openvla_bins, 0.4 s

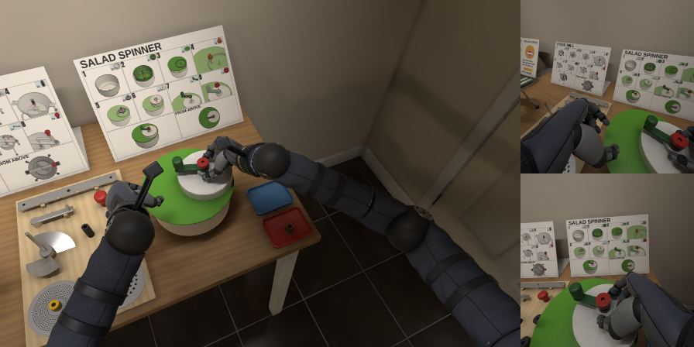R -133 -13 857, -66 51 55, -15 -81 57, 16, tips 14 26 124, 15 69 126, 6 45 62, -10 43 56, -22 42 51. L -241 45 767, 25 3 97, 89 40 -24, 22, tips 15 -21 124, 15 -73 125, 6 -43 74, -10 -40 66, -22 -39 60. Base. Camera 856, 3 -59 -81

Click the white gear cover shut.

128 131 132 128 128 128 5 128 128 128 128 128 128 128 128 128 128 128 128 128 128 128 128 128 128 128 128 128 59 128 128 128 128 128 128 128 128 128 128 128 128 128 128 128 128 128 128
